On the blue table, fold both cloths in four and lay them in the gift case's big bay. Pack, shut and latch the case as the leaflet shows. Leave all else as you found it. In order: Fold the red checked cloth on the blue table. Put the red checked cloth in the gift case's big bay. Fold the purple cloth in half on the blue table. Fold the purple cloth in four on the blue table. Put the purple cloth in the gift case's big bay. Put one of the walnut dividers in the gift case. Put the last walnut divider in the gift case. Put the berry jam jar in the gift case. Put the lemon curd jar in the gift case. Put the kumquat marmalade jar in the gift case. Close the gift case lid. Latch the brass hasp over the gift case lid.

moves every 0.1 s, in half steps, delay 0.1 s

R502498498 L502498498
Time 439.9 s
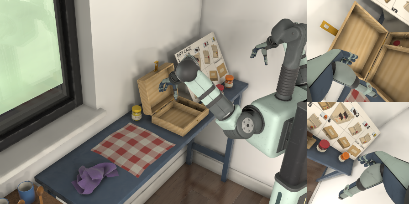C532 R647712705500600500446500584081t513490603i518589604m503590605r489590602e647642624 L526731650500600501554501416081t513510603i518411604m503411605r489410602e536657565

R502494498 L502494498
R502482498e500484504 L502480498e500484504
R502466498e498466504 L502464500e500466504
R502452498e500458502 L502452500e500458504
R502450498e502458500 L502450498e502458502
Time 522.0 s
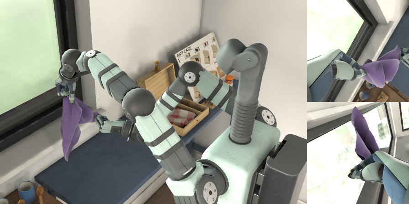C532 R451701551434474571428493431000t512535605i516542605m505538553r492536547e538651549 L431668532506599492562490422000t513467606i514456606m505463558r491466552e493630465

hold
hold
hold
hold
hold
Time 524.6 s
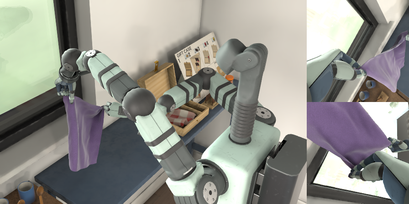C532 R460700562443529577419466452000t512534606i516541605m505538553r492536547e560678590 L431668532506599492562490422000t513467605i514456606m505463558r491466552e493631465

hold
hold
hold
hold
hold
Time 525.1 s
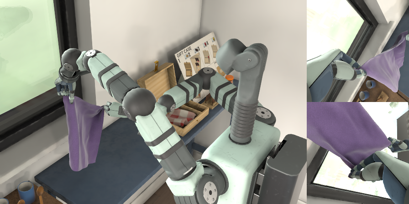C532 R460700562443529577419466452000t512534606i516541605m505538553r492536547e560678590 L431668532506599492562489422000t513467605i514456606m505463558r491466552e493631465

hold
hold
hold
hold
hold
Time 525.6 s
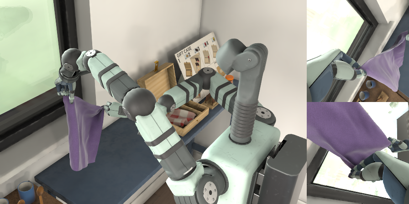C532 R460700562443529577419466452000t512534606i516541605m505538553r492536547e560678590 L431668532506599492562489422000t513467605i514456606m505463558r491466552e493631465

hold
hold
hold
hold
hold
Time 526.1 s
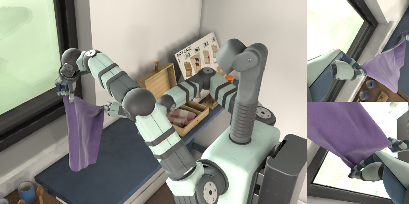C532 R460700562443529577419466452000t512534606i516541605m505538553r492536547e560678590 L431668532506599492562490422000t513467605i514456606m505463558r491466552e493631465

hold
hold
hold
hold
hold
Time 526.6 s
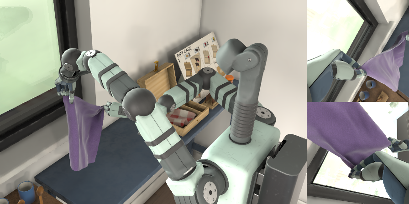C532 R460700562443529577419466452000t512534606i516541605m505538553r492536547e560678590 L431668532506599492562489422000t513467605i514456606m505463558r491466552e493631465

hold
hold
hold
hold
hold
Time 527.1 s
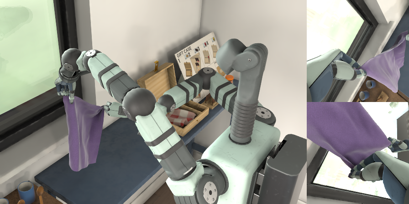C532 R460700562443529577419466452000t512534606i516541605m505538553r492536547e560678590 L431668532506599492562490422000t513467605i514456606m505463558r491466552e493631465

hold
hold
hold
hold
R506498499494500499500 L506502499t500492498i501507498
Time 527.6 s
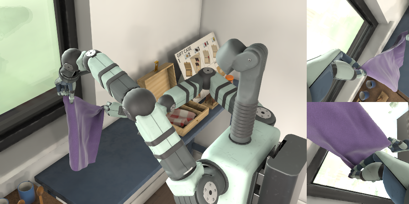C532 R460700562443529577419466452000t512534606i516541605m505538553r492536547e560678590 L431668532506599492562489422000t513467605i514456606m505463558r491466552e493631465

R512498503488502497500 L512506501t500489496i502511496m500500499r500499499
R519500508480504496500 L520510502502502500500t500488496m500500497r500500498
R525498512473506494500e509572507 L524514504r500500498
R529496513469506493500e502584498 L526518504502502502500r500500498
R532498517467506493500e495576492 L529520505m500500498r500499498
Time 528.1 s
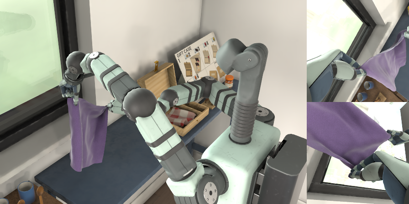C532 R464700564447544572416462461000t512534606i516541605m505538553r492536547e562689592 L435671533506600493561490422000t513466605i514456606m505463556r491466550e494629463

R532498517467508493500e485548485 L529518505502504502500r500499498
R534496517467508491500e481512486 L529518505m500499498r500499498
R532496515465508491500e488484495 L528518503502502500500
R532494517465508493500e503470506 L529520505502502500500m500499499r500499499
R534494517467508493500e515462513 L531520505502504502500
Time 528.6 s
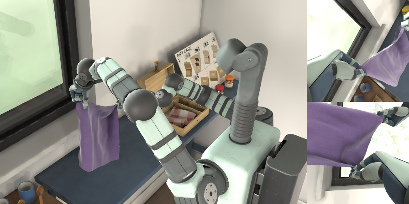C532 R473700569455570555411458481000t512534606i516541605m505538553r492536547e560697590 L443677535505600494559493420000t513466605i514456606m505462553r491464547e495628458

R534494517467508491500e526450516 L531518505
R532496517465508493500e534456521 L529518505502502502500
R532496517465508493500e538466519 L529520505e491504495
R532494517465508493500e538472517 L529518505502504500500e489496495
R530494515467506493500e540476516 L526518504e494496497
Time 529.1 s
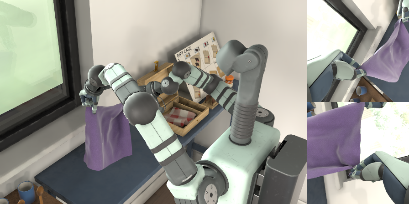C532 R481700574463586535408461499000t512534606i516541605m505538553r492536547e567687594 L450682537503600496557495418000t513466605i514457606m505462553r491464547e494628455

R530498515467506493500e541482514 L526520504502502502500e498504500
R530494517465508493500e543482512 L529518505502502502500e498502500
R532496517465506493500e543488512 L531518505502504502500
R532498517467506495500e543490510 L529518505
R530498517467506495500e543488508 L527520506502502500500
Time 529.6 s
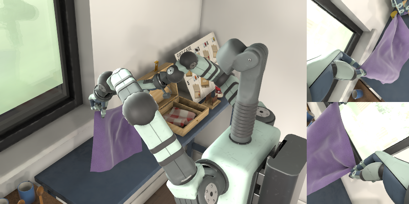C532 R490700579472596505406471518000t512534606i516541605m505538553r492536547e581681599 L458688540502600497555497417000t513466605i514457606m505462553r491464547e494627454

R530498517467506493500e541488506 L528520503502504500500
R530496517467506493500e539488504 L526518504
R530498517467506493500e539494504 L526518504502502502500
R530500517465508493500e536494503 L528520503502502502500
R530500517467508493500e532494501 L528518503502502502500
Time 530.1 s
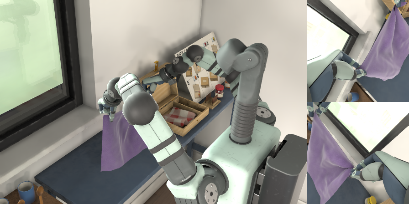C532 R498700583478594475406487532000t512534606i516541605m505538553r492536547e593678600 L466694542501600499553499415000t513466605i514457606m505462553r491464547e494627454

R530498517469506495500e532498501 L526518504
R526498516471506495500e528500501 L522516504502504500500
R519500510478504496500e518500500 L518512502
R512500505486502497500 L510508499
hold
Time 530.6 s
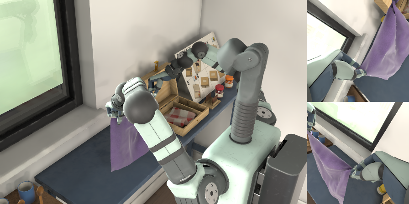C532 R504700587481587455407499538000t512534606i516541605m505538553r492536547e599677600 L471698543501600500551500414000t513466605i514457606m505462553r491464547e494627455

R502498498 L502500496500500502500
R502498496500500500500
hold
hold
R500498498
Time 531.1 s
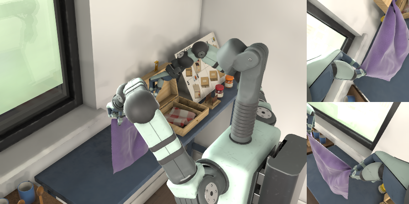C532 R504700587481587454407500538000t512534606i516541605m505538553r492536547e600678600 L472698543500600500551500414000t513466605i514457606m505462553r491464547e494627456

hold
L497500494
hold
hold
hold
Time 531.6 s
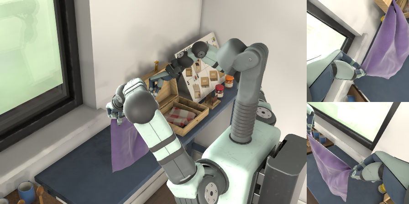C532 R504700587481587454407500538000t512534606i516541605m505538553r492536547e600678600 L471699543500600500551500414000t513466605i514457606m505462553r491464547e494627455

hold
hold
hold
hold
hold
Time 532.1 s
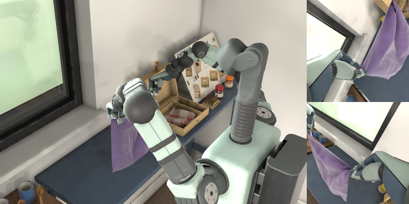C532 R504700587481587454407500538000t512534606i516541605m505538553r492536547e600678600 L471699543500600500551500414000t513466605i514457606m505462553r491464547e494627455

hold
hold
hold
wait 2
R513504487 L513502487
R530510475 L528508475
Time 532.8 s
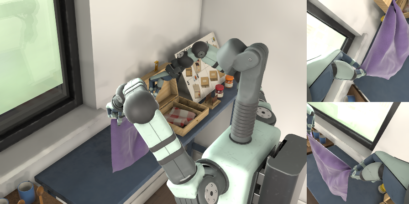C532 R504700587481587454407500538000t512534606i516541605m505538553r492536547e600678600 L471699543500600500551500414000t513466605i514457606m505462553r491464547e494627455

R551514461 L546516460
R568522450 L561522446
R571534445 L567532444
R564546450 L562546448
R545566464500500498500 L543566462
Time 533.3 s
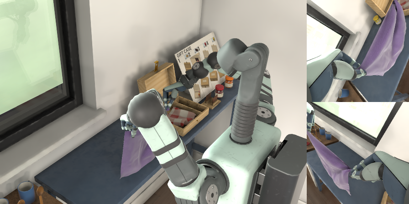C532 R520708575480587454407499538000t511534606i516541605m505538553r492536547e615681599 L486706531499600500551500414000t513466605i514457606m505462553r491464547e497624448

R526586480 L526584476
R511598491 L513598487e467530555
R502602498 L504604496
R498604500 L498604498
R494602505 L496600500
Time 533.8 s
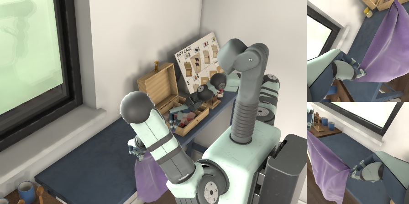C532 R526736571481586453407501538000t511534606i516541605m505538553r492536547e626689596 L491734527500600500551500414000t513466605i514457606m505462553r491464547e489633463

R483598512e484534505 L485596509
R472592521502500502500e469538509 L472590519
R457582532e455536512 L457582530
R445568539e443534513 L447570537
R438548546e435530512 L438550544
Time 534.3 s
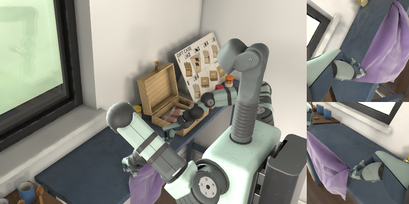C532 R518758577481586453407500537000t512534606i516541605m505538553r492536547e619697598 L483757533500600499551500414000t513466605i514457606m505462553r491464547e480649475

R432530550e428528509 L432532550
R429514553 L429518553
R429508555 L427510555
R425504557 L425506557
R425504557 L425506557
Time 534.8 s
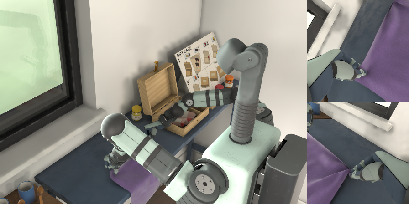C532 R496766594481586453407500537000t512534606i516541605m505538553r492536547e595703600 L461764550500600499551499414000t513466605i514457606m505462553r491464547e475663481

R425504557 L425508555
R427506555 L427508555
R434508550 L432508550502500500500
R442508546 L440508544
R455508534 L453508534
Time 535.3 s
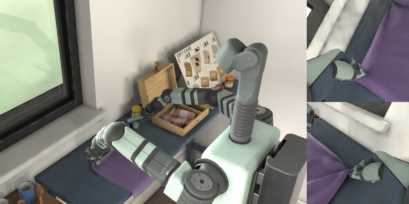C532 R476769609482586453407501537000t511534606i516541605m505538553r492536547e567703593 L442767565501600499551499414000t513466605i514457606m505462553r491464547e477678489

R466508525500504500500 L464506527
R476508522 L474504520
R484502518502502502500 L481504514
R490492505504500502500 L488502505
R502494496502500500500 L498498500
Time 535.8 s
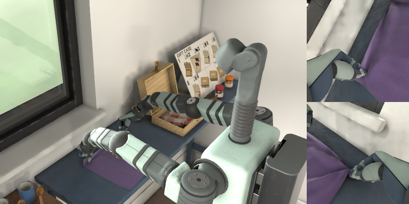C532 R468771615481586453407500538000t511534606i516541605m505538553r492536547e549707579 L434769570501600500551499414000t513466605i514457606m505462553r491464547e480688494

hold
hold
hold
hold
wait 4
Rt502511497i500492497 Lt500491497i501509497
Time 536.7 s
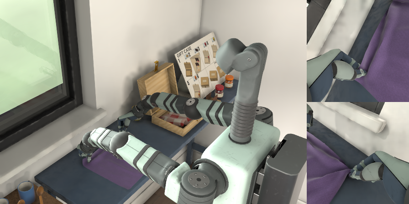C532 R468771615481587454408500538000t511534606i516541605m505538553r492536547e548708579 L434769571500600500551500414000t513466605i514457606m505462553r491464547e480689494

R506496495t501499499i498504500m500499503r500499503 Lt500502499i500497500m500501503r500501503
Rt501484499i497519501m500500505r500500505 Lt500516500i499483501m500500505r500501504
Rt502480499i497523501m500498507r500500506 Lt500521499i499477500m500502507r501503506
Rt501480499i497522500m500499506r500499505 L502498496t500519499i499479499m500501506r500502506
Rt500489499i498512498m500500505 Lt499510499i499489498r500501504
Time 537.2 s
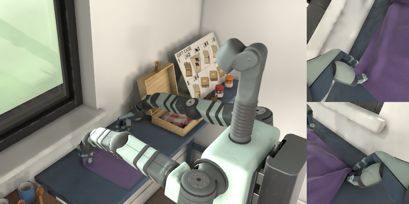C532 R468771615481587454408500538016t512519605i514559606m505536559r492535553e548708579 L434769571500600500551500414017t513482605i513441606m505464559r492466552e480689494

Ri499505499r500499502 Lm500499502
Li500499500
hold
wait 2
R504496496 L500498498
R504496498
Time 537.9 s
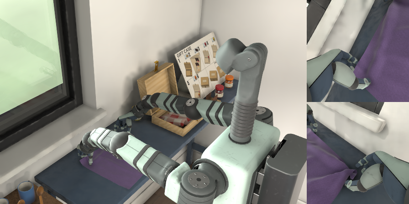C532 R468771615481587454408500538027t512512604i512567605m505537563r492534555e549708579 L434769571500600500551500414028t512488604i513433605m505463562r491466555e480689494

R506496497 L500498500
R506486497e509494513 L500488498
R508470499e525462536 L500472496
R510452499e534444543 L502454496
R512438499502500500500 L504442496
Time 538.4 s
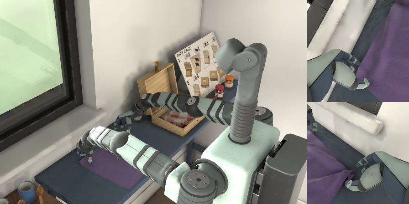C532 R468767617481587454408500538028t512512604i512567605m505537563r492534555e554701586 L433765571500600500551500414028t512488604i513433605m505463562r491466555e480685494

R522440494504500496500 L509442485498498498500
R535448487509500487500 L519452464494494497500
R548458479514500481500 L527462449491492493500
R558464473518500474500 L535468439489490491500e491444467
R564468472522500472500 L538470432487488491500
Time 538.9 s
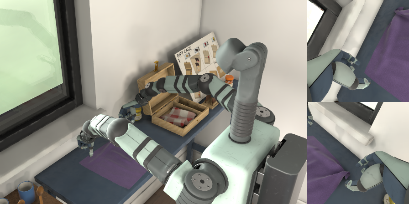C532 R476755616488591460408505539028t512512604i512567605m505537563r492534555e564683593 L437753565503600496554495416027t512488604i513433605m505463562r491466555e478671489

R566468472522500472500 L538472430487486491500
R566470472522500472500 L538472430485486489500
R566470474521500470500 L538474432485488489500
R558474477520502474500 L533476441487490491500
R544480480514502481500 L526482453491490493500
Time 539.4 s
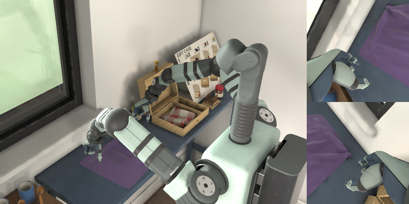C532 R495746611513597481412520542028t512512604i512567605m505537563r492534555e573663592 L448746547513598485563480425027t512488604i513433605m505463562r491466555e478655479

R531486487509500485500 L517488468493494495500
L509494485
hold
hold
hold
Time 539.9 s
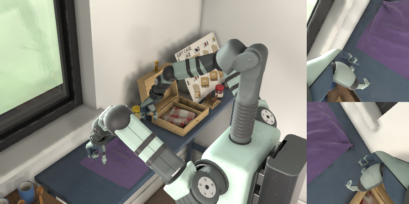C532 R503743609523597488414526544028t512512604i512567605m505537563r492534555e574657589 L452743540518597481565474429027t512488604i513433605m505463562r491466555e479650475

hold
hold
R499496494
R499496494
hold
hold
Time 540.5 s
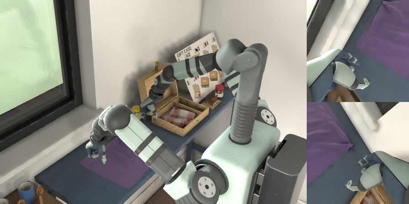C532 R502743608523597488414526544028t512512604i512567605m505537563r492534555e574656589 L452743540518597481565474429027t512488604i513433605m505463562r491466555e479650475

R491512495502500504500 L502510504502496504500
R483526492505502508500 L503524512507492505500
R475538488507504509500 L504536518509490509500
R469544489507504511500 L504540520509488511500
R467546487507502513500 L506542522509488511500
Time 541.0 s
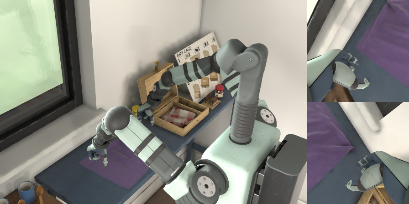C532 R498750607517598491414519547028t512512604i512567605m505537563r492534555e572659590 L452749543514598486571481432027t512488604i513433605m505463562r491466555e479653478

R469546487507502513500 L506542522509488511500
R469546487509504513500 L508542521511488511500
R469548487509504513500 L506542522511488511500
R469548487507504513500 L504542522509486511500
R471546489507504511500 L506542522509488511500
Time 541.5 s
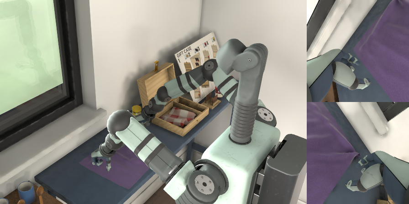C532 R488763603505600498413505550028t512512604i512567605m505537563r492534555e565668590 L453761550505600496580494440027t512488604i513433605m505463562r491466555e480662486

R479540492505502508500e480540498 L505538516507492509500
R488532495505500506500 L503532506505494506500
R495524494502500504500 L502524502
R500516496 L500516498
L502508496
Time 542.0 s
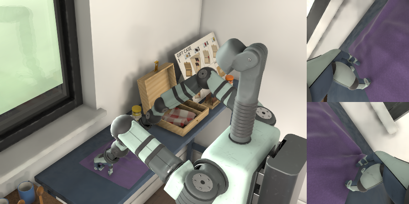C532 R483773602499600501414498551028t512511604i512567605m505537563r492534555e560677590 L454770554499600501584501445027t512488604i513434605m505463562r491466555e482671493

R502506498
hold
Rt501500501
Rt501502501i500498500 Lt500498501i500502500
Rt501505500i500495500 Lt500495500i500505500
Ri500495500
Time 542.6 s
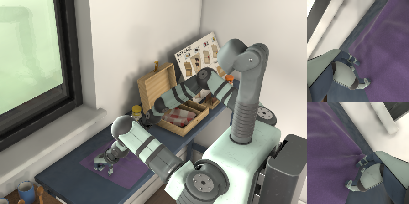C532 R483773602499600501414499551026t512512605i512565605m505537563r492534555e559678589 L454770554499600501584501445026t512487605i513435605m505463562r491466555e482672493

Rt501505500i500495500 L500508498t500495500i500505500
Rt501505500i500494500 Li500505500
Ri500494500 Lt500496500i500505500
Rt501505500i500494500 Lt500495500i500506500
Rt501505500i501494500 Li500506500
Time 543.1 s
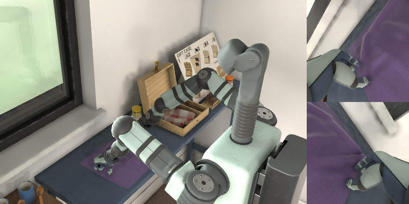C532 R484773602499600501414499551021t512514605i512557606m505537563r492534555e559678589 L454770554499600501584501445021t512484605i512440606m505463562r491466555e482672493

R502508500i501494500 Lt500495500i500506500
Rt501506500i501494500 Lt501495500i501507500
Rt501506500i501494500 Lt501495500i501507500
Rt501507500i501494500 Lt501494500i501507500
Rt500507500i500494500 Li501508500
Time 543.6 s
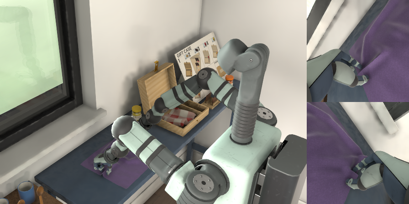C532 R483773602499600501414499551013t512516605i514548606m505537563r492534555e559678589 L453770554499600501584502445011t512479605i513448606m505463562r491466555e482672493

Rt500508499i500494499 Lt500495500i501508500
Rt501508499i501494498 Lt500495500i501509499
Rt501508499i501494498 Lt500495500i501510498
Ri500497499 Lt500494500i501509498
Rt501506500i500499500 Lt500495500
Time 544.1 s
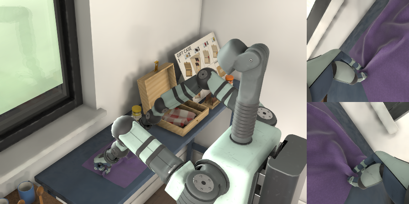C532 R484773602499600501414499551002t512523604i515540604m505537563r492534555e559678589 L454770554499600501584501445000t512472605i514458605m505463562r491466555e482672493

Lt500494500
Rt500506500i500499500 Lt501493498i501505498
Rt500506500 Lt501488496i502510496m500500498r500500498
Rt500507500 Lt501486495i502513495m500500497
Lr500500497
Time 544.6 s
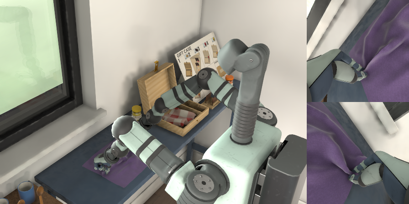C532 R483773602499600501414498551000t512527605i514540605m505537563r492534555e559678589 L454770554499600501584501445000t513472605i516460605m505463560r491466554e482672493

Rt501508498i501495498m500500499 Lm500500497
Rt502513496i502490496m500500497r500500498 Lr500500498
Rt502514495i502489495 Lm500500497r500500498
Rm500500497r500500497 Lr500500498
Rm500500497 Lm500500498r500500498
R502508500r500500498 Lm500500498r500499498
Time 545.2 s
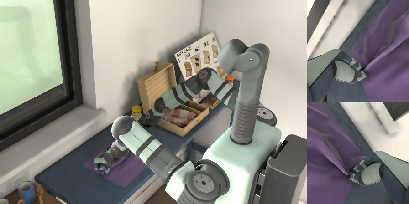C532 R483773602499600501414498551000t512528605i516539604m506537559r492534553e559678589 L454770554499600501584501445000t513471605i517460605m505463556r491466550e482672493

Rm500500497r500500498 Lt500485496m500500498r500499498
Rr500500498 Lm500500498
Rm500500498r500500498 Lm500499498r500499499
Rm500500498r500500498 Lr500499499
Rm500500498r500500498
Rm500500498r500501498 Lr500499499
Rm500501498
hold
Rr500501499
hold
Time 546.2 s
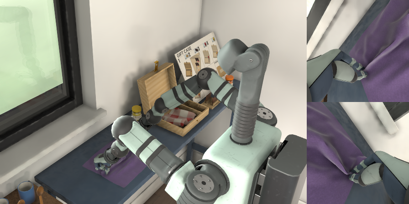C532 R483773602499600501414498551000t511528605i515539604m506538553r492536547e559678589 L454770554499600501584501445000t513471605i517459605m505462553r491464547e482672493

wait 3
R502506500
R502498500 L502502498e496504496
R502486500i501489495 L502494498e495498494
R502468500 L500478498e497488494
R504454496 L502464496
R503454494 L503464494
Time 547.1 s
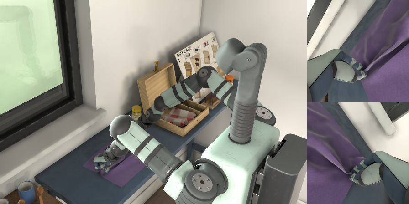C532 R483768602499600501414499551000t512528605i516539604m506538553r492536547e561673590 L453767554499600500584501445000t513470605i517459605m505462553r491464547e481668491

R502462496 L502470496
R500480498 L500484498
R500494500
hold
L502498498
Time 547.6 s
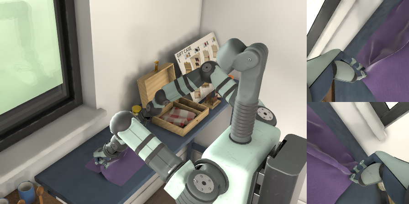C532 R483762602499600501414499551000t512528605i516539604m506538553r492536547e562670589 L454762554499600501584501445000t513470605i517459605m505462553r491464547e481666490

hold
hold
hold
L500500500
hold
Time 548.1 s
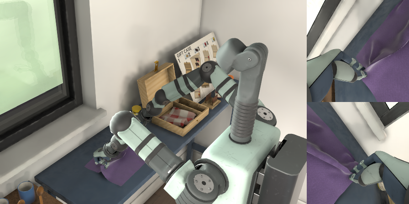C532 R484762602499600501414499551000t512528605i516539604m506538553r492536547e562670589 L454762554499600501584501445000t513470605i517459605m505462553r491464547e481666490

hold
Rt502513496 L502498498
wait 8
R498484500500502500500 L494484503
R492466505 L487468507500502500500
R483442512500504500500 L473444515500506500500
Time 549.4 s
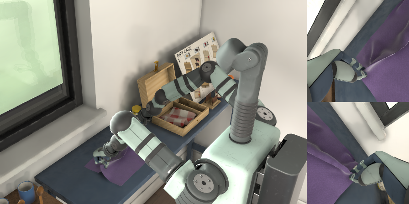C532 R483761602499600501414499552000t511529605i516539604m506538553r492536547e562670589 L453761554499600500584501445000t513470605i517459605m505462553r491464547e482665490

R476424518500508500500 L462426524500506500500
R468416523500510500500 L453418530500506500500
R466420525498510500500e478484478 L451422533500506500500
R474446520500508498500e476498482 L458446526500504500500
R485476513502508500500e479504488 L473476517
